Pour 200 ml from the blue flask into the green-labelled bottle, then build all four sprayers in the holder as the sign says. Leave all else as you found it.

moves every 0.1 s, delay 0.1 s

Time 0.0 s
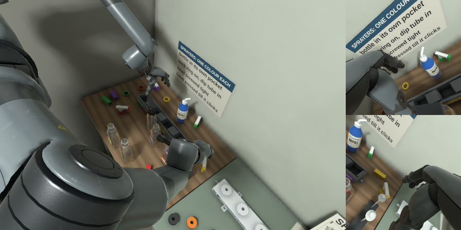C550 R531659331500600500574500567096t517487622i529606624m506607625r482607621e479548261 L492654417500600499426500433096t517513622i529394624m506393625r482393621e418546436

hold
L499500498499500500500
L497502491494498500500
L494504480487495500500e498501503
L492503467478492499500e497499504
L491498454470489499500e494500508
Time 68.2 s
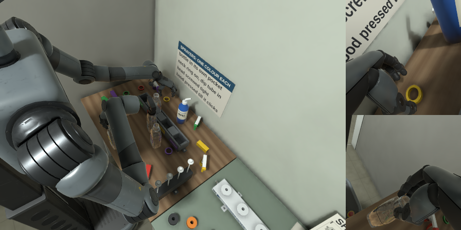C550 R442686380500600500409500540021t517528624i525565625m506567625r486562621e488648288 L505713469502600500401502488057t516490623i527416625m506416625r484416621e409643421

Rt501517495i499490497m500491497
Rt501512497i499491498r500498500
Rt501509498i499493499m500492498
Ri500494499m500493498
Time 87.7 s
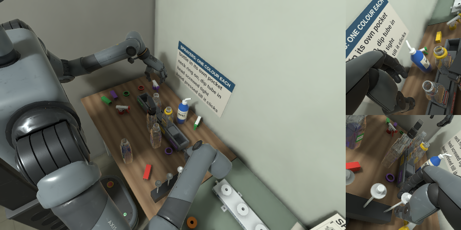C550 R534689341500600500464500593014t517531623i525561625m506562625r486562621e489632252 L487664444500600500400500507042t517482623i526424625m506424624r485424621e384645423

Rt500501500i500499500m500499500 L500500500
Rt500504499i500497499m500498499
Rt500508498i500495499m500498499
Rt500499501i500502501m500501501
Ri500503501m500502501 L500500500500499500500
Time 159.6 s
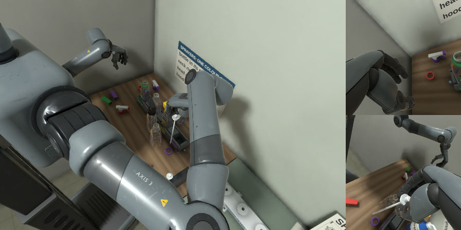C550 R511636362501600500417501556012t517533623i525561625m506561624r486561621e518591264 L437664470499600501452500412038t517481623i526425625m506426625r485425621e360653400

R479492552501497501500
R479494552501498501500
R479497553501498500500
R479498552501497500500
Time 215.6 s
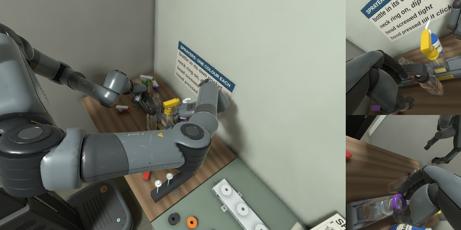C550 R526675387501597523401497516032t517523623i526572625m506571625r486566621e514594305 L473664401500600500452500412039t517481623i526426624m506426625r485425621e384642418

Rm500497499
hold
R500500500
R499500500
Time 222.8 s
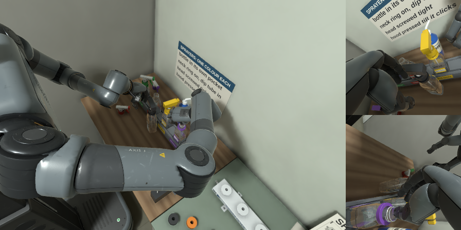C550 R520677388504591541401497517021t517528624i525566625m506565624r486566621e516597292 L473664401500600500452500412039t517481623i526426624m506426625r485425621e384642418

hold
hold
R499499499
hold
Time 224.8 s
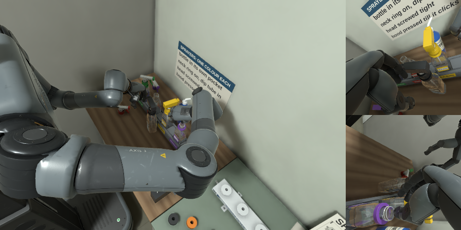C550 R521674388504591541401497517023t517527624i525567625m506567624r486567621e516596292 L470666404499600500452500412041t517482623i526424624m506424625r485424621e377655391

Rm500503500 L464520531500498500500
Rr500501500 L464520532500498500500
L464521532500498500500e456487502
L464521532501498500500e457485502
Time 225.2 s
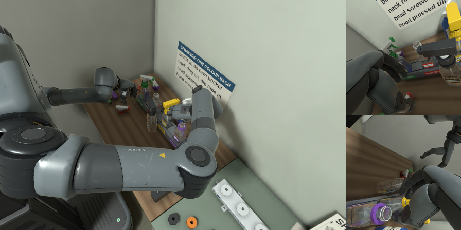C550 R520673388504591541401497516036t517521624i526573625m506573625r485573621e516595291 L455674417500600500455500411046t517485623i526422624m506422625r485421621e358653392

L463520532501498500500
L463520532500498500500
L464520531500498500500
L464521532
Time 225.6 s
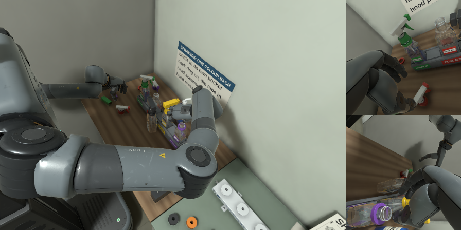C550 R520673388504591541401497516036t517520624i526573625m506573625r485573621e516596291 L440683431500600500457500410046t517485623i526422624m506422625r485421621e341646392

L465521531501498500500e475483499
L464522532
L464524531500498500500
L465525530500498500500
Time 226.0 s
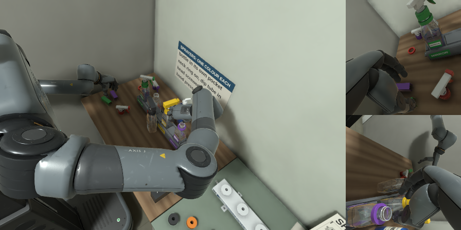C550 R520673388504591541401497517036t517520624i526573625m506573625r485573621e516596291 L425692445500600501459501409046t517485623i526422624m506422625r485421621e329639391

L468526528500498501500
L471528525500498501500
L483527516
L493523506501499500500e504504498
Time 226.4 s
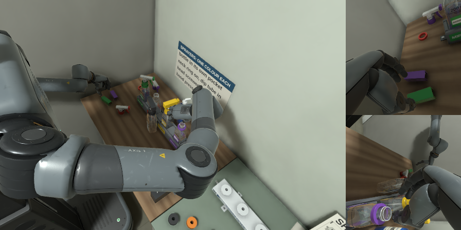C550 R520673388504591541401497517036t517520624i526573625m506573625r485573621e516596291 L411703457499600500461500408046t517485623i526422624m506422625r485421621e325635390

L499514501
hold
hold
hold
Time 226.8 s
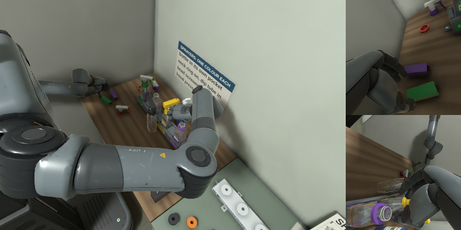C550 R520673388504591541401497517036t517520624i526573625m506573625r485573621e516596291 L409710459499600501462501407046t517485623i526422624m506422625r485421621e327636390

L499506500
L499513500
L499518500
L500520500t500497500i500502500m500503499r500503500
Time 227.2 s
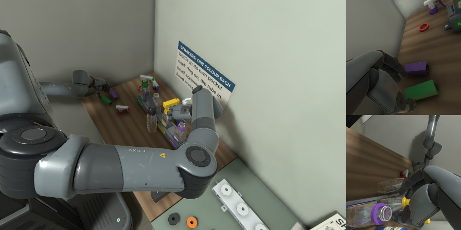C550 R520673388504591541401497517036t517520624i526573625m506573625r485573621e516596291 L408713459499600501462501407046t517485623i526422624m506422625r485421621e327637389

L500519499t500495500m500502499
L500515499t501487498i500506499m500504499
L500508500t500498500i500501500m500500501
Lt500503501m500500501
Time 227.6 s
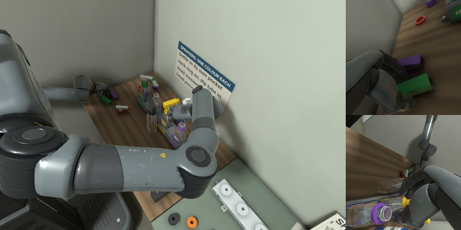C550 R520673388504591541401497517036t517520624i526573625m506573625r485573621e516596291 L408720458499600501462500407038t517479623i526425624m506424624r485424621e331640388

hold
Lt500499500i500502500m500503499r500503500
Lt500495500i500504501m500506500r500505500
Li500504500r500505500
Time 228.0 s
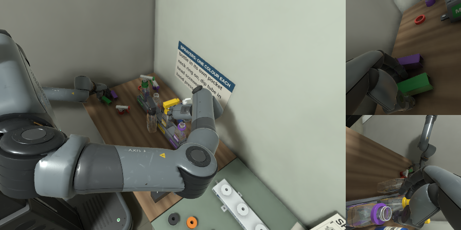C550 R520673388504591541401497517036t517520624i526573625m506573625r485573621e516596291 L408721459499600501462501407039t517481624i526425624m506425625r485425621e331641387

Lt500495500i500505500m500505500r500505500
Lt500496500i499506500m500505500r500505500
Lt500496500m500505500r500505500
Lt500501500i500505500m500501500r500505500
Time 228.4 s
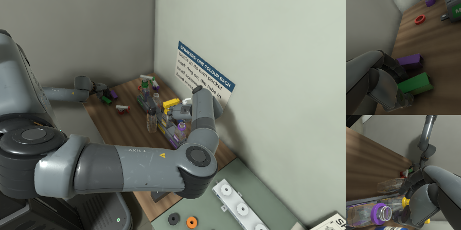C550 R520673388504591541401497517036t517520624i526573625m506573625r485573621e516596291 L408721459499600501462501407027t517475624i526431625m506431625r485431621e331641387

Lt500501500i499506500r500505500
Li499506500r500505500
Li499506500r500505500
Lt501491498i500504498m500503499
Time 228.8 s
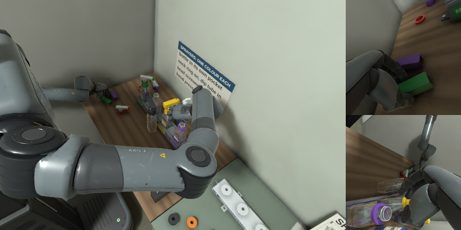C550 R520673388504591541401497517036t517520624i526573625m506573625r485573621e516596291 L408721459499600501462501407024t517476624i525437625m506432625r486438621e331641387

Lt502476493i499511496m500507498
Lt504463485i499518492m500510496
Lt505463484i498521491m500511496
Li498523490m500512495r500501500
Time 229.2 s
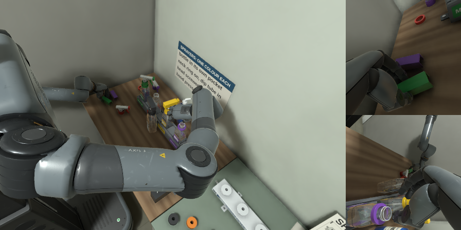C550 R520673388504591541401497517036t517520624i526573625m506573625r485573621e516596291 L408721459499600501462501407020t516472623i525438625m506434624r486441621e331641387

Lm500513495
hold
hold
L500488500
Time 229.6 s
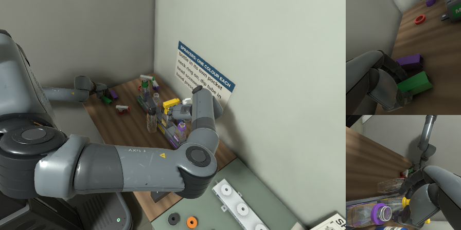C550 R520673388504591541401497517036t517520624i526573625m506573625r485573621e516596291 L408721459499600501462501407019t516471623i525438625m506433624r486442621e331641387

L500475500
L501463500500498500500e488487507
L504454500499496500500
L509449501499496500500
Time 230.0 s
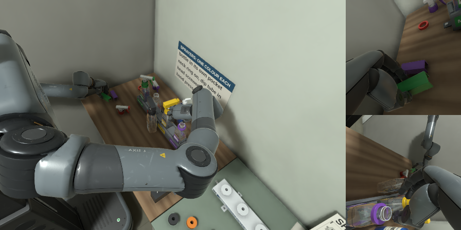C550 R520673388504591541401497517036t517520624i526573625m506573625r485573621e516596291 L409712459499600501463501407019t516471623i525438625m506433624r486442621e327637389

L514450500500496500500
L520451500500496500500
L526453501500496500500e514504520
L531457502500496500500e522508526
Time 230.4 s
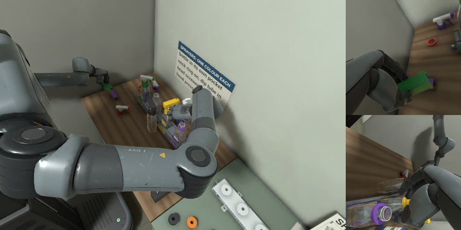C550 R520673388504591541401497517036t517520624i526573625m506573625r485573621e516596291 L414690459500600501469501405019t516471623i525438625m506433624r486442621e327635393

L536462501499496500500e530512527
L541466501499496500500e539513528
L544470501500496501500
L546474501500496501500
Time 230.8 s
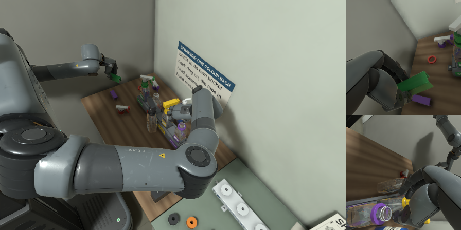C550 R520673388504591541401497517036t517520624i526573625m506573625r485573621e516596291 L430673459500600500475500403019t516471623i525438625m506433624r486442621e339640404

R500500500 L548476501500496500500
L549479501500496499500
L550480501500496499500
L549485500500496500500
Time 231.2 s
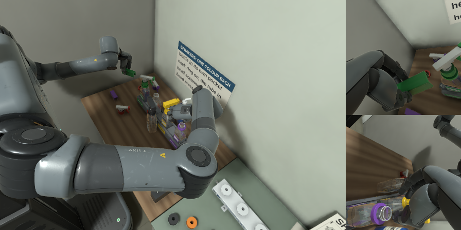C550 R520673388504591541401497517036t517520624i526573625m506573625r485573621e516595291 L450663459500600500482500402019t516471623i525438625m506433624r486442621e362643414

L546492500500496500500e548494512
L531505500
L513515500
L501514500t507465485
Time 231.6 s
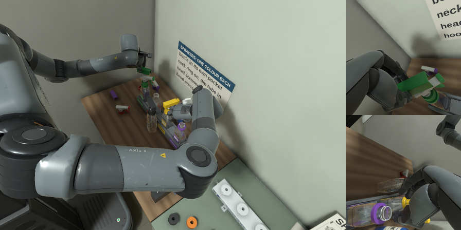C550 R521673388504591541401497517036t517520624i526573625m506573625r485573621e516595291 L468660460499600500487500401019t516471623i525438625m506433624r486442621e381642419

hold
hold
hold
L501500500500499500500
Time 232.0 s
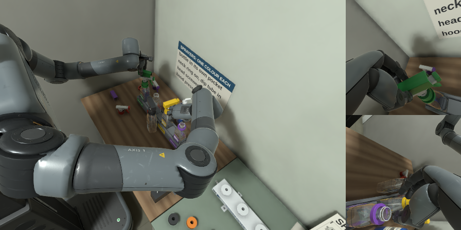C550 R520673388504591541401497517036t517520624i526573625m506573625r485573621e516595291 L468663460500600500487500401019t517471623i525438625m506434624r486442621e381642418

hold
L500500500500498500500
L500501500500494500500
L500501501499492501500
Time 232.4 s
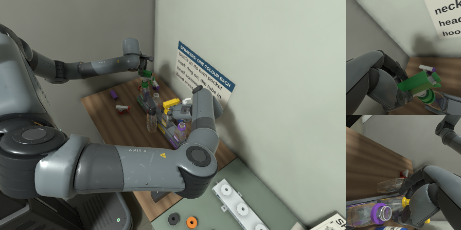C550 R520673388504591541401497517036t517520624i526573625m506573625r485573621e516596291 L469663460500600500488500401019t517471623i525438625m506434624r486442621e381643418

L501502501499492501500
L501501500500494500500
L500500500500497500500
hold
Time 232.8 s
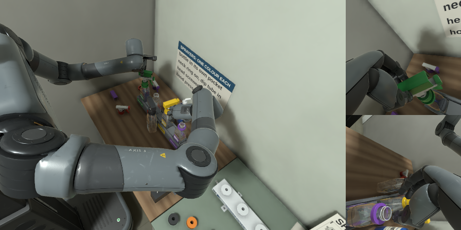C550 R520673388504591541401497517036t517520624i526573625m506573625r485573621e516596291 L469664460499600499499499400019t517471623i525438625m506434624r486442621e385643417

L500500500
hold
L500501500
L500503500500500501500
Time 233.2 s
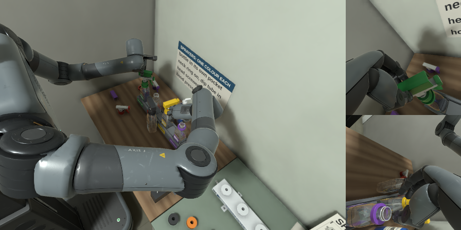C550 R520673388504591541401497517036t517520624i526573625m506573625r485573621e516596291 L469664460499600499500499400019t517471623i525438625m506434624r486442621e385643417

L500505500
L500506500
L500506500
L500506499
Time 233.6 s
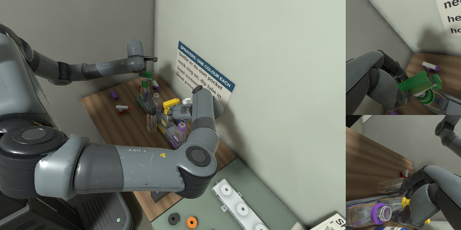C550 R520673388504591541401497517036t517520624i526573625m506573625r485573621e516596291 L469666460499600499500499400019t517471623i525438625m506434624r486442621e385643416

L500506499
L501505499
L502505500
L502505500
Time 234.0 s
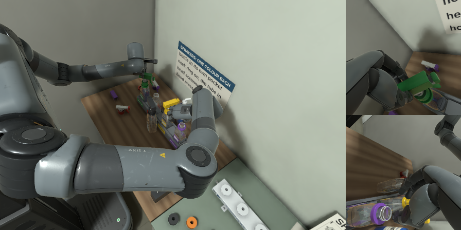C550 R520673388504591541401497517036t517520624i526573625m506573625r485573621e516596291 L469668460498600499500499400019t517471623i525438625m506434624r486442621e385644416

L501505500
L500505500
L500505500
L500504499
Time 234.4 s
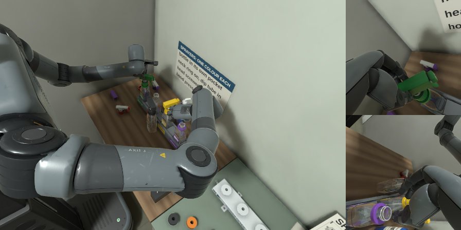C550 R520673388504591541401497517036t517520624i526573625m506573625r485573621e516596291 L470671460498600499500499400019t517471623i525438625m506434624r486442621e385644415

L500503499
L500500500
hold
hold
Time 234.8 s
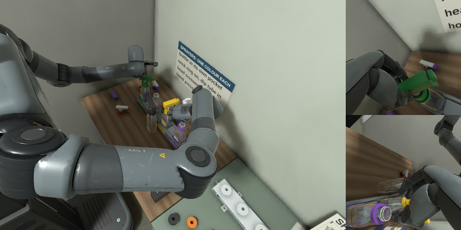C550 R520673388504591541401497517036t517520624i526573625m506573625r485573621e516595291 L470671460499600499500499400019t517471623i525438625m506434624r486442621e385644415

hold
hold
hold
L500505500
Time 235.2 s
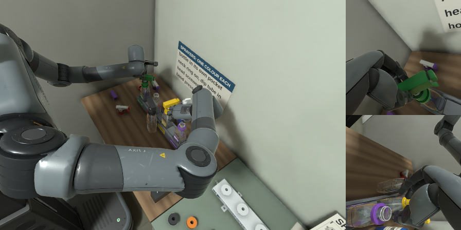C550 R520673388504591541401497517036t517520624i526573625m506573625r485573621e516596291 L470671460499600499500499400019t517471623i525438625m506434624r486442621e385644415

L500509500
L500512499
L500515499
L500515499t504464484i498522491m500511496
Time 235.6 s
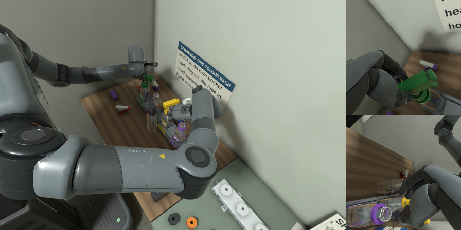C550 R520673388504591541401497516036t517520624i526573625m506573625r485573621e516595291 L470672460499600500500500400019t517471623i525438625m506434624r486442621e385644415

L500515500
hold
hold
L500511500
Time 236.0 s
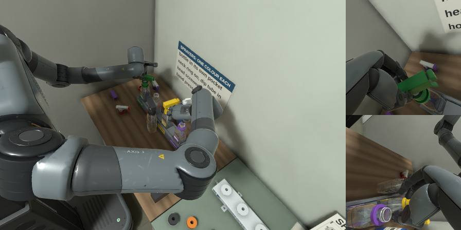C550 R520673387504591542401497516036t517520624i526573625m506573625r485573621e516596291 L470672460500600501501501400019t516471623i525438625m506434624r486442621e385644415

L500506500
L500503500
L500500500t503472490i499517494m500509498
L500499499t501490497i500506498m500503499
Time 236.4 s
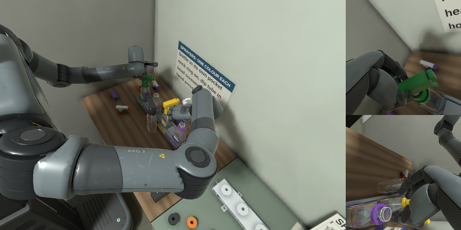C550 R520673388504591541401497517036t517520624i526573625m506573625r485573621e516596291 L470672460499600500501500400019t516471623i525438625m506434624r486442621e385644415

Lt500501500i500499500m500500499r500499500
Lt500501500i500499500m500499500r500498500
Lt500501500i500498500m500498500r500497500
Lt500501500i500498500m500498500r500497500
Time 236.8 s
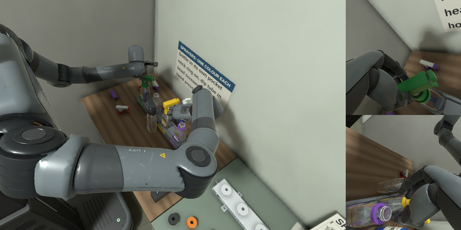C550 R520673388504591541401497517036t517520624i526573625m506573625r485573621e516596291 L470672460498600499500499400023t516474623i525436625m506433624r486441621e385644415

Lt500505500i501493500m500494500r499493500
Lt500504500r499490500
hold
Lt501500500i500499500m500501500
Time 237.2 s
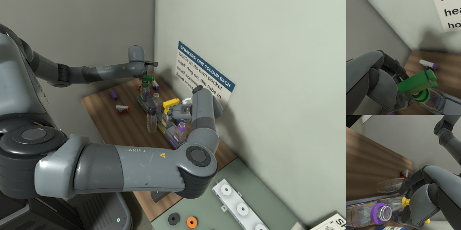C550 R520673388504591541401497517036t517520624i526573625m506573625r485573621e516595291 L470672460499600499500499400032t516477623i526430625m506427624r486434621e385644415

Lm500503500r500498500
Lm500502500
hold
hold
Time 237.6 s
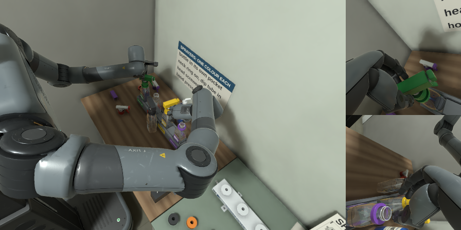C550 R520673388504591541401497517036t517520624i526573625m506573625r485573621e516595291 L470672460499600499500499400032t517478623i526429625m506429624r485429621e385644415

R497499489498500501500 L500488500
R494497477496500501500 L499476502500501500500t500503500i500497500m500497500r500497500
R491495464494500501500 L497472511500507500500t500509500i501492500m500491500r499491500
R488494454493499502500 L493475523500513500500t500513500i501488500m500488500r499488500
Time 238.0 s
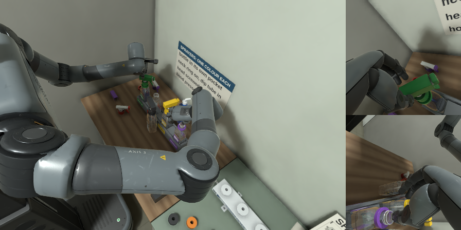C550 R519673384503592539401496517036t517520624i526573625m506573625r485573621e517594288 L470667460499600499500499400033t517478623i526428625m506428624r485428621e386644416

R486494450492499502500e499481466 L490483534501517499500t500510500e480487519
R486494451491499502500e497481467 L488494539501519499500
R487493452491499502500e495482467 L488505541500519500500
R487494451491499501500e494481469 L489515538500519499500
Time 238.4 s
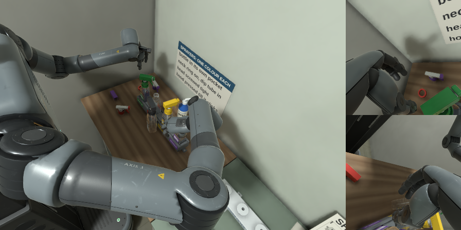C550 R514670362501596528401496516036t517520624i526573625m506573625r485573621e516587273 L467659473499600500476500403057t517490623i527417625m506417624r484416621e379638423

R487495449491500501500 L492527530501519499500
R487495449491500501500 L493535522501519499500
R487497450491499500500 L495540515501519499500
R487498450491499500500 L496543511501519499500
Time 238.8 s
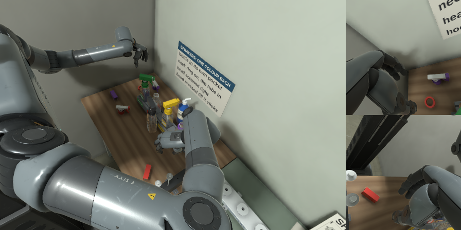C550 R508668340500599516401497517036t517520624i526573625m506573625r485573621e512579258 L463669487499600500449500414057t517490623i527416625m506416624r484416621e371636426

R487502451491499500500 L497545509501519499500
R488507456491499500500 L497545506500519499500
R492515472494500500500 L498545504500519499500
R497519489497500500500e502504502 L499545503501519499500
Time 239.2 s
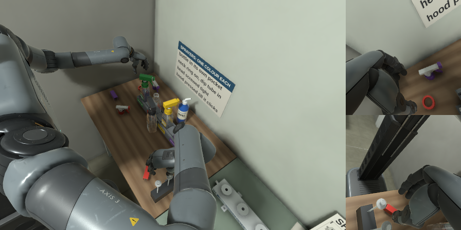C550 R502669319500600503401500515036t517520624i526573625m506573625r485573621e505574247 L462688491500600501427501432057t517490623i527416625m506416624r484416621e369635426

R499514498e504503505 L500544502501518499500
L500543502500518499500
R500501500 L499534501500514500500
L498523500501510500500
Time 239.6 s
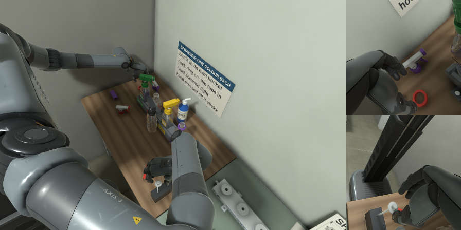C550 R501675316500600500401500515036t517520624i526573625m506573625r485573621e506575248 L462707492502600501411502455057t517490623i527416625m506416624r484416621e373633427

L499511499501506500500
L500503500500502500500
hold
hold
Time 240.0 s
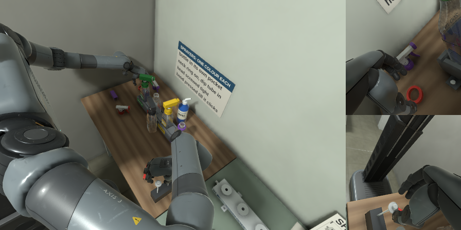C550 R501675316500600500401500515036t517520624i526573625m506573625r485573621e506575248 L462713492502600501407502464057t517490623i527416625m506416624r484416621e377633428

R501505500
R501510500
R500515500500500499500
R500519500
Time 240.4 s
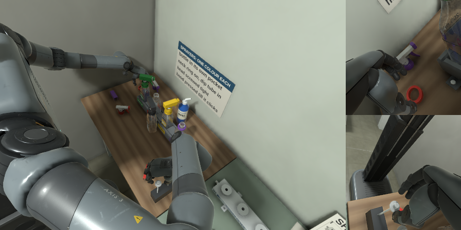C550 R501677316500600500401500515036t517520624i526573625m506573625r485573621e507577248 L462713492502600501407502464057t517490623i527416625m506416624r484416621e377633428

R500522500
R500522500t500503500i500497500m500497500r500497500
R500518500t500505499i500497499m500499500
R500511500500500500500t501509499i500495499m500498500
